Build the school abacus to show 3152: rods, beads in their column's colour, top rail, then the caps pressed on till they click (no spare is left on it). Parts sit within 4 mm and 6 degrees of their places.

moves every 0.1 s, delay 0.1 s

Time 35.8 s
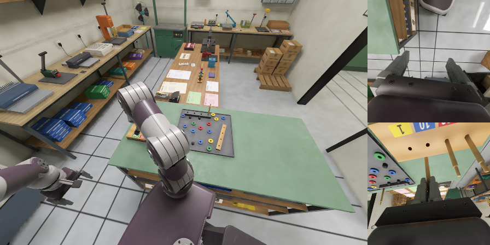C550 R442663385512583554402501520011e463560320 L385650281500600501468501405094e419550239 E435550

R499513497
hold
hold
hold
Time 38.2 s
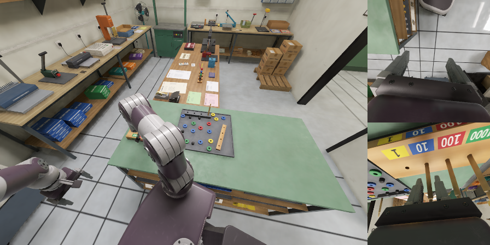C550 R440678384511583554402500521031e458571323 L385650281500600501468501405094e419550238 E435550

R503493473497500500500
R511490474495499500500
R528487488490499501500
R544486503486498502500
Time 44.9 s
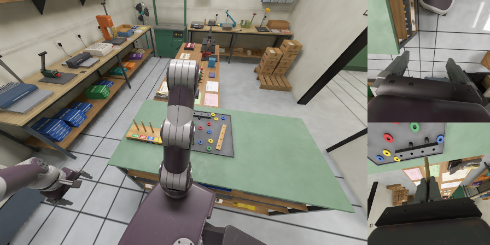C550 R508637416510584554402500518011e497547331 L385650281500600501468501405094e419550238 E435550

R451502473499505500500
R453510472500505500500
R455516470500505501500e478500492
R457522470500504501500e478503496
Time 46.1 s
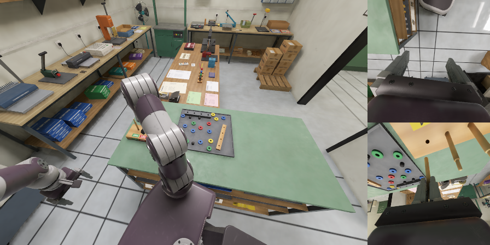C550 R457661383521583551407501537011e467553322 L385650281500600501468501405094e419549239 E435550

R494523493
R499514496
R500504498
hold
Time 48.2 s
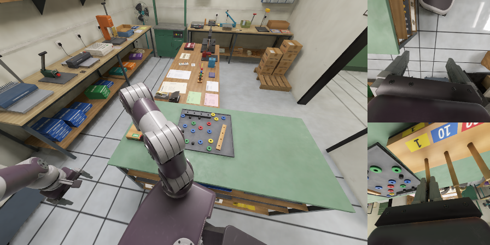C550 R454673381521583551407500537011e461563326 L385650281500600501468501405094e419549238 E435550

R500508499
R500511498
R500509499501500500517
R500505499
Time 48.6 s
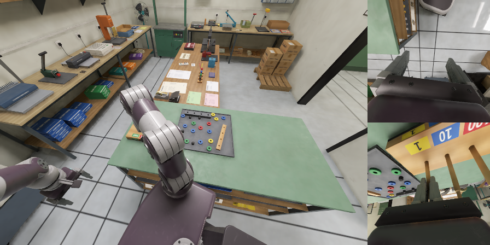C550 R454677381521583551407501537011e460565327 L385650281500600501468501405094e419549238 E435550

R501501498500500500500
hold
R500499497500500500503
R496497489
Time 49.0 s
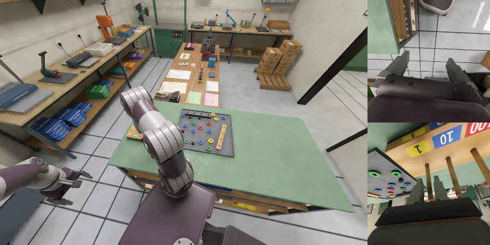C550 R454678381521583551407501537028e460567327 L385650281500600501468501405094e419549238 E435550

R493496480500500500503
R492495473499498499500
R495496472498495497500
R504497483497491493500
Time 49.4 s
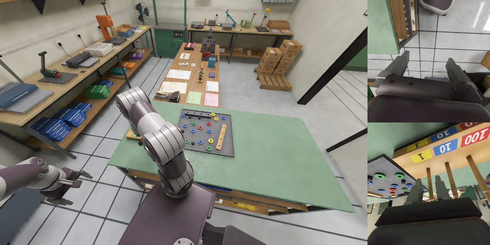C550 R452677374521583551407501536034e458565323 L385650281500600501468501405094e419549238 E435550

R514499495496488491500
R520501503495486489500
R522502505495484489503
R522502506495484489500e507499512 Le500499500
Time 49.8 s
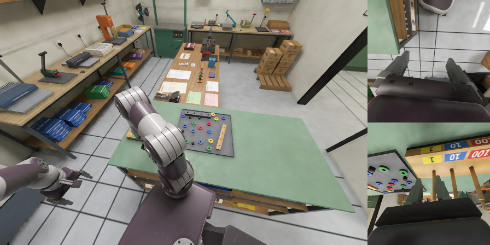C550 R456677371523583550403514520034e460564322 L385650281500600501468501405094e419549239 E435550

R522501506495485489500
R522501506495485488500
R522501506495485488500
R522500506495485489500
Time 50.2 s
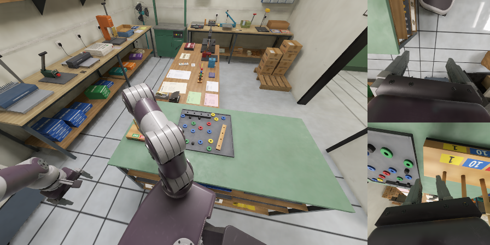C550 R465678374524584549405531495037e463564327 L385650281500600501468501405094e419549239 E435550

R522500506495485489503
R522501506495485489500
R522501507495485489500
R522500507495485489500
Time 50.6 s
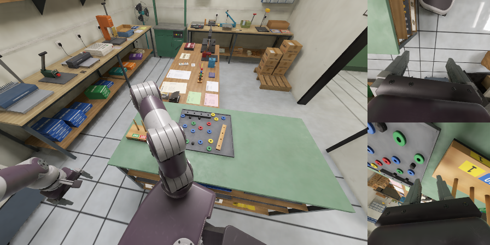C550 R474679377526584548415544472040e468564331 L385650281500600501468501405094e419549239 E435550

R522500507495485489500
R521500506495485489500
R521500506494485489503
R521500507494485489500
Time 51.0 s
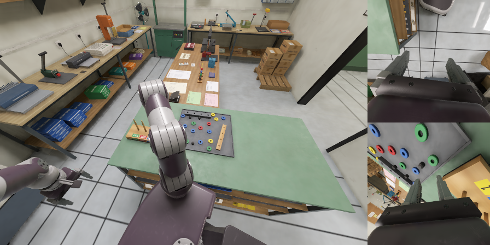C550 R483680380528583548431552450040e473564335 L385650281500600501468501405094e419549238 E435550

R522501507494485490500
R521500507494485490500
R521500507494485489500
R521500507494485489500
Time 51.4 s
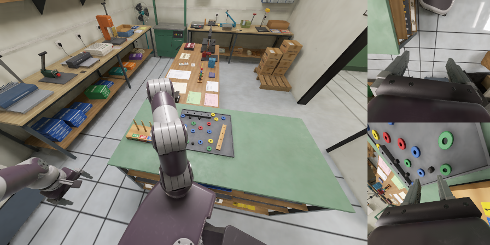C550 R492681384530584546453555431043e479565338 L385650281500600501468501405094e419549238 E435550

R521500507494485489503
R521500508494485490500
R521500507494485490500
R521500507494485490500
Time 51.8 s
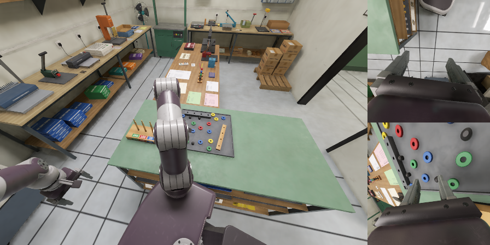C550 R500681387532583545478553418046e484566342 L385650281500600501468501405094e419549238 E435550

R520500507493485489500
R520500508493485489500
R520501507493485490503
R520501507493485490500
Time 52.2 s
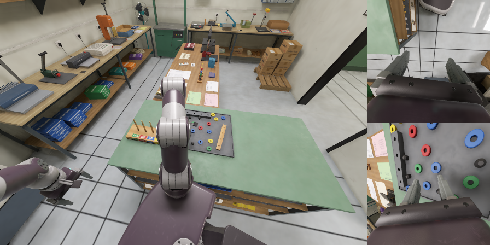C550 R509682391534583544505545411046e489567345 L385650281500600501468501405094e419549238 E435550

R520499507493485490500
R520500507493485490500
R520500507493485490500
R520501507493486490500
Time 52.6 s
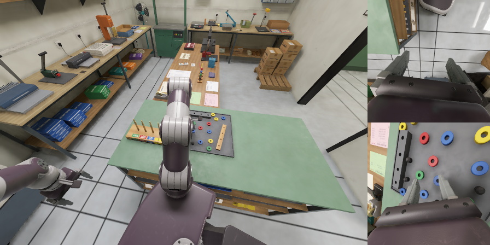C550 R517683394536583543531533411049e495568347 L385650281500600501468501405094e419549238 E435550

R520501507493486490503
R519501508493485490500
R519501508492485490500
R519503507492485491500
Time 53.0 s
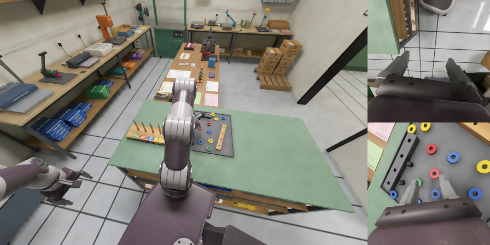C550 R525684398538582542554517417052e499570349 L385650281500600501468501405094e418549238 E435550

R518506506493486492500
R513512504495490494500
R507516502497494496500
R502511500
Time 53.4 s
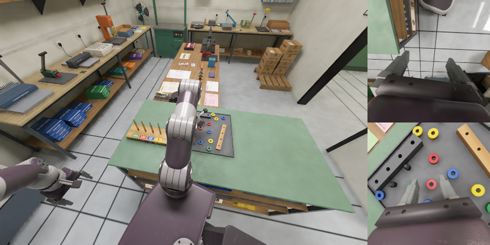C550 R532687401539582541570502429052e504574352 L385650281500600501468501405094e418549238 E435550

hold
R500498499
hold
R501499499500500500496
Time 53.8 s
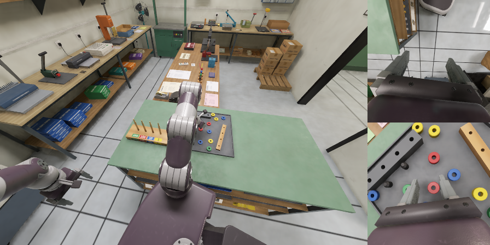C550 R532690401540582541572500430052e504577353 L385650281500600501468501405094e418549238 E435550

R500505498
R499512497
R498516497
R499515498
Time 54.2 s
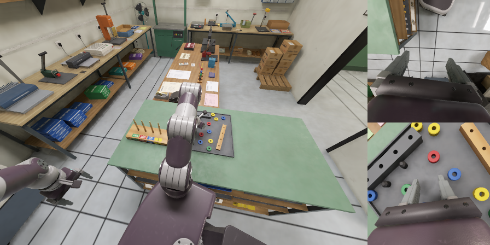C550 R532693401540582541572500430048e504579354 L385650281500600501468501405094e418549238 E435550

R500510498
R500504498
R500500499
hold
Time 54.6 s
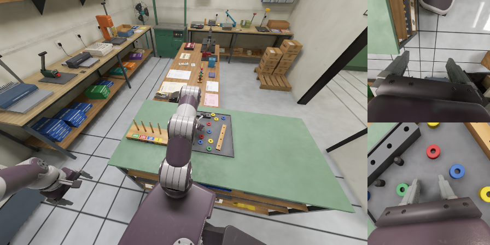C550 R532698401540582541571500430048e505583355 L385650281500600501468501405094e418549238 E435550

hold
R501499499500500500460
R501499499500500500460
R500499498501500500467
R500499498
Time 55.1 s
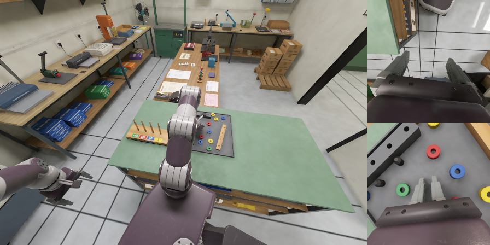C550 R532698401540582541572500430005e505584355 L385650281500600501468501405094e418549238 E435550

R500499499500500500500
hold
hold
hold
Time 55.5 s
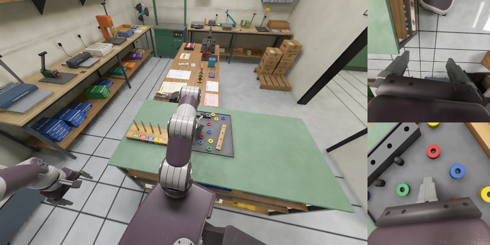C550 R532698401540582541572500430000e505584356 L385650281500600501468501405094e418549238 E435550

R500491498500500500511
R501484495500501500531
R501481485500503500500
R501483472500506500514
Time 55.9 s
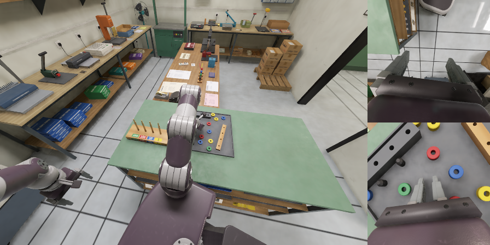C550 R532695400540582541571500430031e504581354 L385650281500600501468501405094e418549238 E435550

R501489462500508500500
R502496459500509500507e500491495 Le501500500
R502500465500507500500
R502501476500505500500
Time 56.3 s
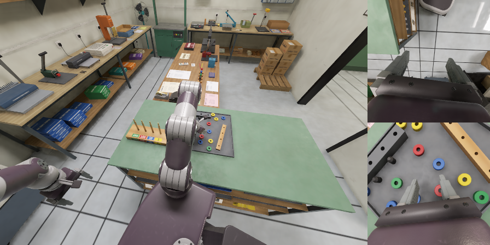C550 R532690387544582537564500423052e504574351 L385650281500600501468501405094e419549239 E435550

R501500487500503500500
hold
hold
hold
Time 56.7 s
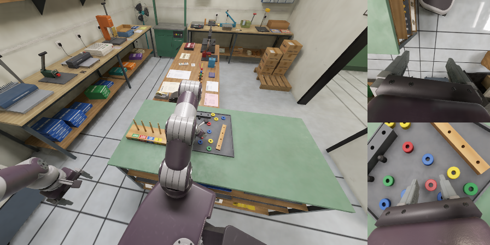C550 R533690380546582535560500420052e504574350 L385650281500600501468501405094e418549238 E435550

hold
R501507498500500500496
R501514497
R500516497
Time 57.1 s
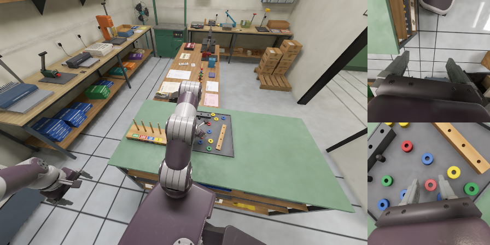C550 R533692380546582534560500420048e504575350 L385650281500600501468501405094e419549238 E435550

R500513499500500500500
R500509499
R500504499
hold
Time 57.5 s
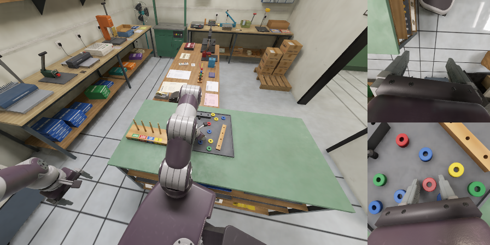C550 R533698380546582534560500420048e505580353 L385650281500600501468501405094e418549238 E435550

hold
R501499498500500500460
R501499499500500500460
R500499499500500500460
R500499499500500500490
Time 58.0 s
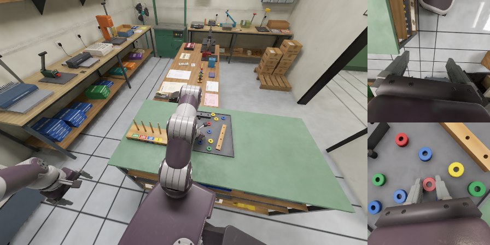C550 R533698380546582534560500420034e505581353 L385650281500600501468501405094e418549238 E435550

R500499499500500500490
R500499499500500500490
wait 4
R500489499
R498478499
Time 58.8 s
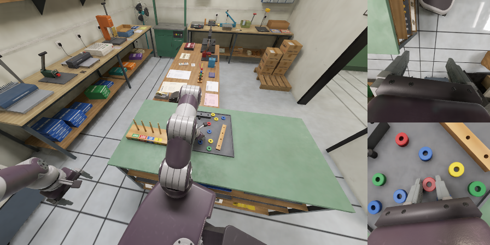C550 R533698380546582534560499420034e504581353 L385650281500600501468501405094e418549238 E435550

R489466499500498501500
R478460500499496501500
R466460502499493501500
R457465503499492501500
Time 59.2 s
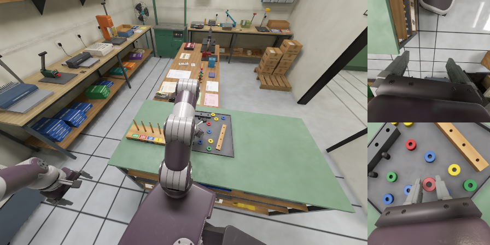C550 R528685380544582535562500422034e500569347 L385650281500600501468501405094e418549238 E435550

R453469504498491501500
R452471504498491501500
R452471504499490501500
R452470504499490501500
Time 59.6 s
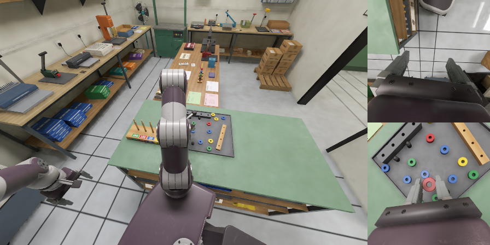C550 R509672382539583539572499430034e488557339 L385650281500600501468501405094e419549238 E435550

R450472504499490502500
R449475504500490502500
R448477504500490501500
R447480504500489501500
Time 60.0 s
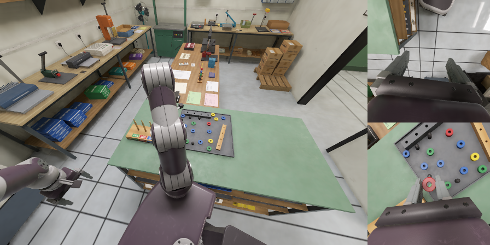C550 R489660384532584543581500441034e478548331 L385650281500600501468501405094e419549239 E435550

R445483504500489501500
R445485504500489500500
R444488504500489500500
R443491504501488501500
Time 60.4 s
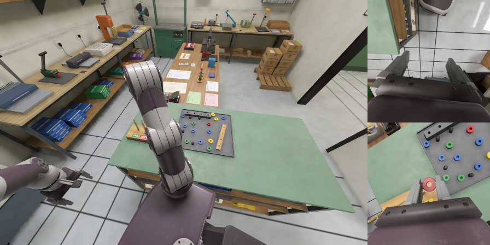C550 R467653386526584548589499454034e470546325 L385650281500600501468501405094e419549238 E435550

R443493504501488501500
R443495504502489500500
R444497504502489500500
R448499504502489500500
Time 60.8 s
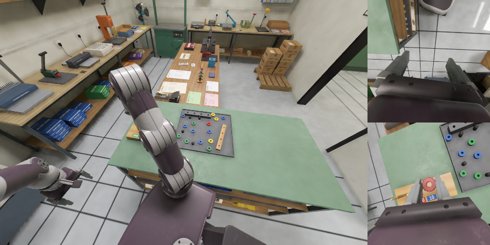C550 R443651388518583552595500468034e461548323 L385650281500600501468501405094e419549238 E435550

R462505502501492500500
R477511500501495500500
R490508500
hold
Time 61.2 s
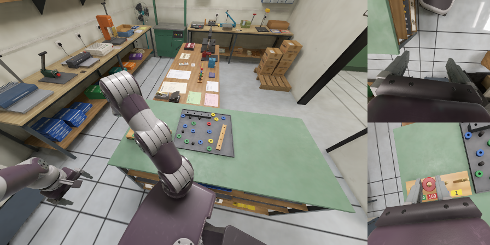C550 R427653390513582555598499479034e453553324 L385650281500600501468501405094e419549238 E435550

hold
R501499498
hold
R500500499
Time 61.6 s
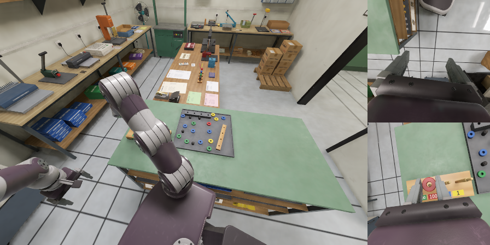C550 R426654390512582556598499480034e452554325 L385650281500600501468501405094e419549238 E435550

R500503499
R500506498
R499507498
R499508498
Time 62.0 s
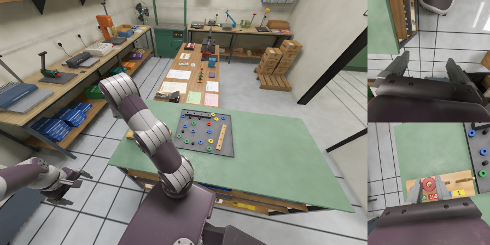C550 R426656390512582556598499480034e451555325 L385650281500600501468501405094e419549238 E435550

R499511498
R500514498
R501520499500500501500
R501526499
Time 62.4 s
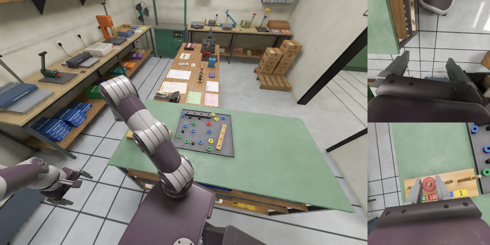C550 R425662389512582555598499480034e449558327 L385650281500600501468501405094e419549238 E435550

R500533499
R499538499
R500540499
R500539498
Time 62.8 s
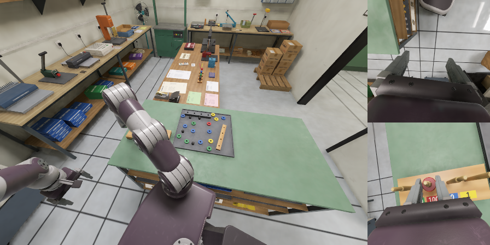C550 R425677389512583555598500479034e445567332 L385650281500600501468501405094e419549238 E435550

R500532498
R500522498
R501511499
hold
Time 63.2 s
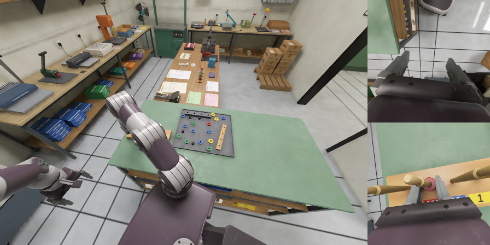C550 R426689389512582555598500479034e441578336 L385650281500600501468501405094e419549238 E435550

hold
hold
R501498498
hold
R501499498
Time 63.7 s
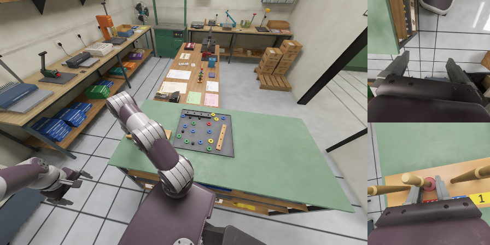C550 R426689389511582555598500480034e440578336 L385650281500600501468501405094e419549238 E435550

hold
R501499499
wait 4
R501499498
hold
hold
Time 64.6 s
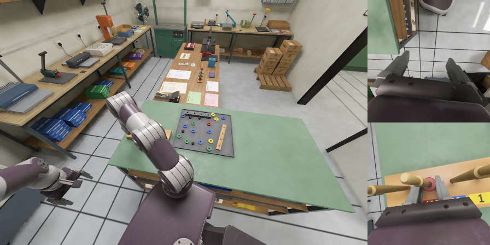C550 R426690389511582555598500480034e440578336 L385650281500600501468501405094e419549238 E435550

hold
hold
R501498499500500500510
R501498499500500500509
hold
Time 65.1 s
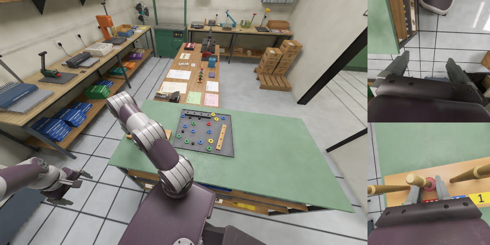C550 R426690389512583555598500480039e441578336 L385650281500600501468501405094e419549238 E435550

hold
R500495496
R499488490
R500480481
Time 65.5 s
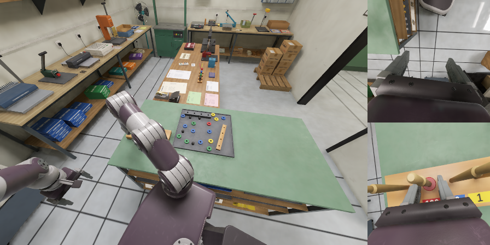C550 R426688388512583555598500480043e441578335 L385650281500600501468501405094e419549238 E435550

R504474472
R513476466500502500505e503472482 Le499502501
R528486462499504500500
R542495464498505500500
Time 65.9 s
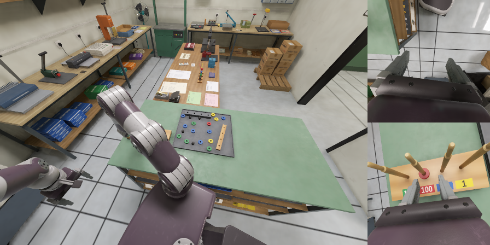C550 R429679377512582555598501478048e442568329 L385650281500600501468501405094e419550239 E435550

R551501471498507500500
R556503478498510501503
R559503485498511501500
R560503491498512500500
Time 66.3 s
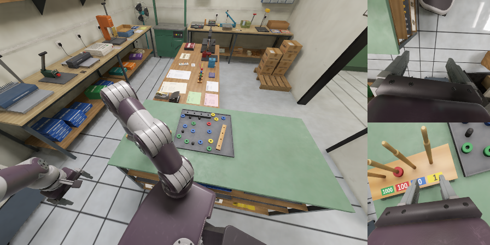C550 R450679366517584552595501468051e448562327 L385650281500600501468501405094e419550238 E435550

R561503496498513500500
R561503499498514500500
R561503501499515499500
R562503502499515499500
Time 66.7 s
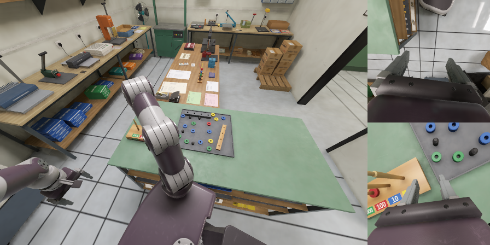C550 R475681365525586545587501451051e461561334 L385650281500600501468501405094e419550238 E435550

R562503502500514499500
R561502502500514499500e542504519 Le500501500
R561502502500515498500
R561502502501515498500
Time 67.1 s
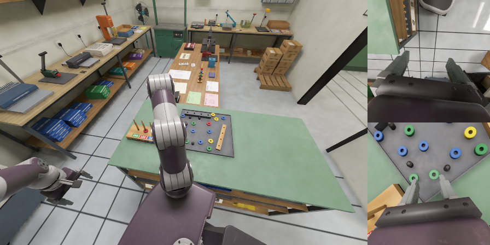C550 R499682367534586539575500434051e478563341 L385650281500600501468501405094e419550238 E435550

R561502502501514497500
R561502502501514497500
R561502502502514497500
R561503502502514497500
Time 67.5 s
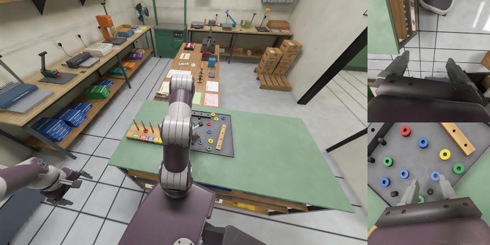C550 R524684368543585532561499420051e496565345 L385650281500600501468501405094e419550238 E435550

R560506502502514497500
R550510501502512497500
R533514500502508498500
R517514500501504498500
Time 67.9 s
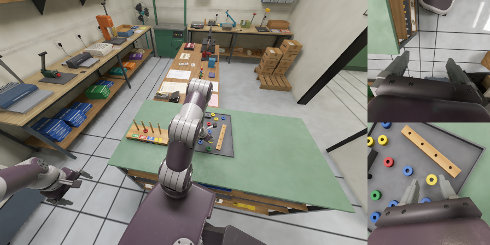C550 R546687369550582526546500411051e512569345 L385650281500600501468501405094e418550238 E435550

hold
R501501499
hold
hold
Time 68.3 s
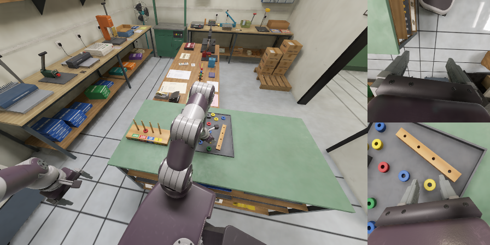C550 R548690369552582525544500410051e515574347 L385650281500600501468501405094e419550238 E435550

R500507500500500501497
R500514500499500501500
R500516499
R500513499
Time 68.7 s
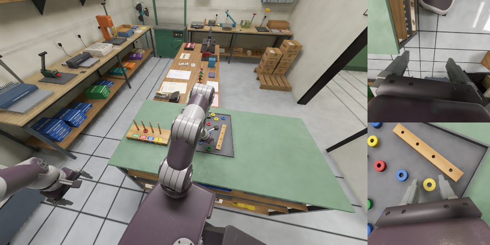C550 R548694370551582524544499410048e516576348 L385650281500600501468501405094e419550238 E435550

R499508499
R500503499
hold
R500500499
